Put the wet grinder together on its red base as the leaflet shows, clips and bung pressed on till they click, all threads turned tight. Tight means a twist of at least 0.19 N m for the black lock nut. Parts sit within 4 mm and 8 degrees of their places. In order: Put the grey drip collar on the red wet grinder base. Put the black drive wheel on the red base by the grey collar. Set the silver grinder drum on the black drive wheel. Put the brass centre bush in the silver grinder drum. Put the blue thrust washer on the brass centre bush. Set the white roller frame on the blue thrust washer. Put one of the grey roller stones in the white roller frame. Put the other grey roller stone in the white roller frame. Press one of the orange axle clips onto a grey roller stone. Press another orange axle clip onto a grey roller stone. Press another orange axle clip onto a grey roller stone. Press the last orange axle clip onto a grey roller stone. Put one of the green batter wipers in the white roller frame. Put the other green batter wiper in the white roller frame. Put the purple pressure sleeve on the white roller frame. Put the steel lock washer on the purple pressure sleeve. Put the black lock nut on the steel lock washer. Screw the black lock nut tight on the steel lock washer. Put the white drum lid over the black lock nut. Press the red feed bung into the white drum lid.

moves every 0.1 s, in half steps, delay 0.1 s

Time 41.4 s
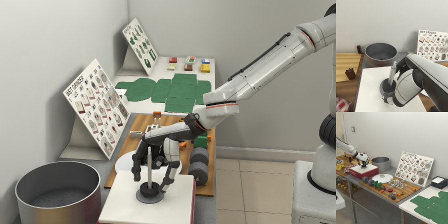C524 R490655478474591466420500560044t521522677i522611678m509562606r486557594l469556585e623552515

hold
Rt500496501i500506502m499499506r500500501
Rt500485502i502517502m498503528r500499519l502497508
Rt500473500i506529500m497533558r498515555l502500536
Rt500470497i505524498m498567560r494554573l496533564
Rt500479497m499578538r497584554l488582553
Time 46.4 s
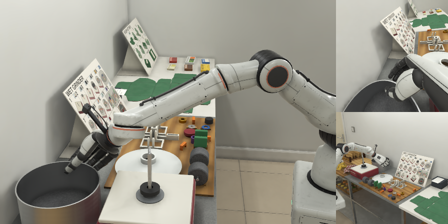C524 R427664513429569488503520598030t521541676i530592678m506592678r482593673l461596655e572584507

R503518503
R502526505
R502526505
R503522503
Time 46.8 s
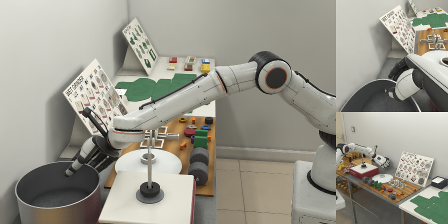C524 R427669513429570488503520598030t521541676i530592678m506592678r482593673l461596655e571585507

R504512502
R502504501
R502500501
hold
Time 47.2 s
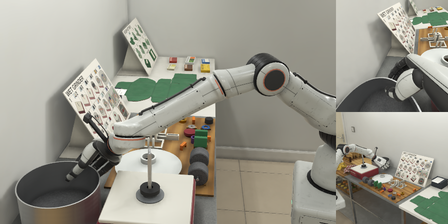C524 R427672513429570488503520598030t521541676i530592678m506592678r482593673l461596655e570586507

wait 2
Rt500503500i500498500m500497500r500497500l500497500
Rt500505500i500496500m500495500r500495500l500495500
Rt500505500m500495500r500495500l500495500
Rt500504500i500496500m500495500r500495500l500495500
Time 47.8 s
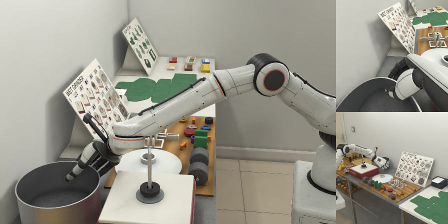C524 R427672513429570488503520598023t521544676i530589678m506588678r482589673l461592655e570586507

Rt500504500i500496500m500495500r500495500l500495500
Rt500504500i500496500m500495500r500495500l500495500
Rt500504500i500496500m500495500r500495500l500495500
Rt500504500i500496500m500495500r500495500l500495500
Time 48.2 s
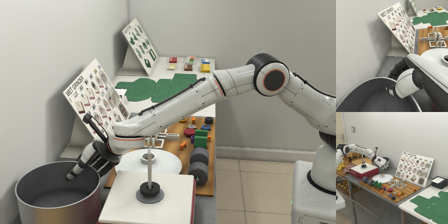C524 R427672513429570488503520598013t521549676i530584678m506582678r482583673l461586655e570586507

Rt500504500i500496500m500495500r500495500l500495500
Rt500499500i500496500m500495500r500495500l501495500
Ri500495500m500495500r500495500l501495500
Ri500495500m500499500
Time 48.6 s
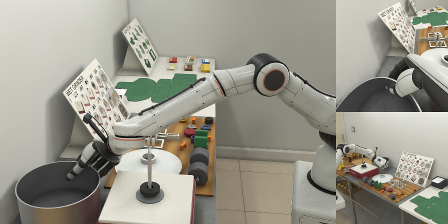C524 R427672513429570488503520598006t521550677i530579678m506576678r482577673l461579655e570586507

Ri500495500
Rt501514496i500495498m500496498r500496500l500497500
Rt503527491i499490495m500492496
Rt504535486i499486493m501489495r501495498
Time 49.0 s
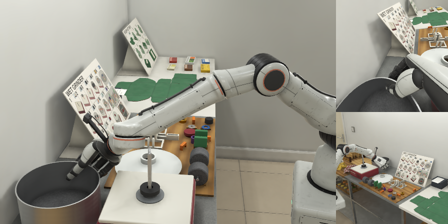C524 R427672513429570488503520598000t521552676i530572677m506575678r482573673l461575655e570586507

Ri499488494m501489494r502493497
Rt504533486i499488494m501488494l500499500
hold
Ri499488495l500499500
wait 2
R498494504494500499500
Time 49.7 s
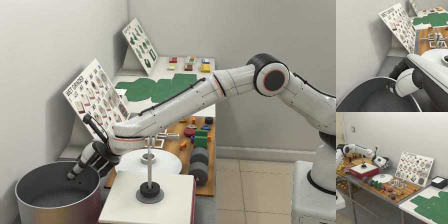C524 R427672513429570488503519598000t521554676i529571676m506575678r483573673l461573655e570586507

R491490505486500496500
R484486506481498493500
R478482505479498493500
R476476504477496494500i499489495r501490495
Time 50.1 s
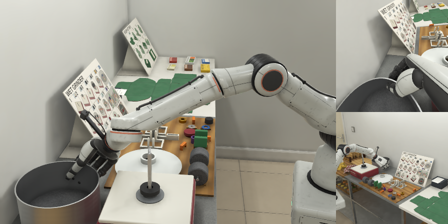C524 R425672514433572481503528596000t520554676i529570676m506576679r482576674l461573655e568588510

R477468503474496495500
R482450501478498496500t507533487i500490496m501484493r502486493
R489428499481498498500t507534486i500488495m500485494r502488495
R500400500m500484493r502487495l500498499
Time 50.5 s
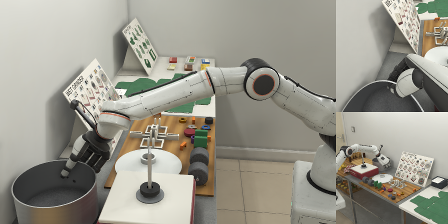C524 R421668514437573473503537593000t516553676i529569675m506579680r481582676l461573655e566591512

R505392503
R505394503
R504408502485500500500
R504428502
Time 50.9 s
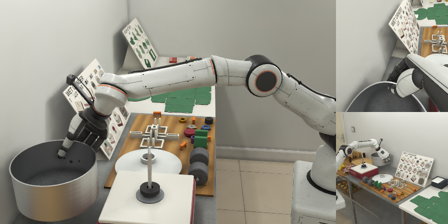C524 R420648514437572472502537593000t514553675i530567675m505580681r480583676l460574655e568588512

R505448503
R505470503
hold
hold
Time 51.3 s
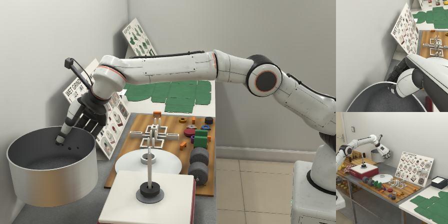C524 R420640514437572472502538593000t514553675i530567675m505580681r480583676l460574655e568588513

hold
hold
R507488503481500498500
hold
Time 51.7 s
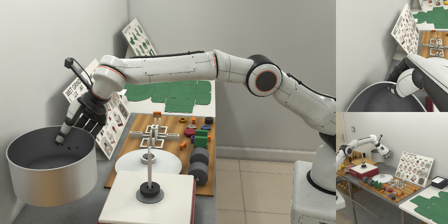C524 R420640514436572472502538592000t514553675i530567675m505580681r480583676l460574655e568588513

hold
hold
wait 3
R508490502
R510490502
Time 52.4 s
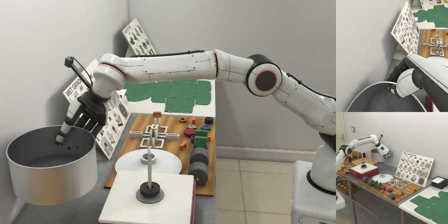C524 R420640514437572471502540592000t514553675i530567675m505580681r480583676l460574655e568588513

hold
hold
hold
R507474503
R508454502
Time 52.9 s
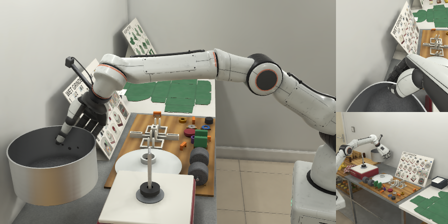C524 R421640514437572471502540592000t514553675i530567675m505580681r480583676l460574655e568588513

R512430499486496498500
R515418496486490498500
R520412494485486500500
R527412490485480500500
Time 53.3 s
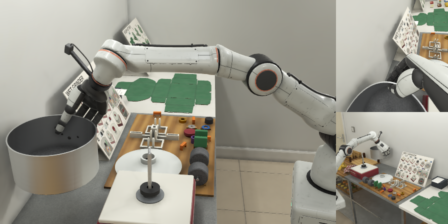C524 R422627512439572468498539592000t514553675i530567675m505580681r480583676l460574655e569586513

R533412486486474498500
R539420483486470498500
R540430481484466497500
R541438479484466497500
